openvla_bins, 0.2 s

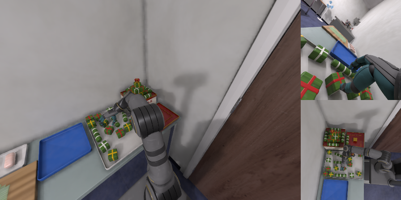R -260 150 616, -28 84 47, -87 -2 -49, 43, tips 12 12 104, 18 67 105, 3 67 105. Base. Camera 560, 0 -80 -59

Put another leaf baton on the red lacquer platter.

100 135 119 131 108 109 137 128 128 128 128 128 128 128 128 128 128 128 128
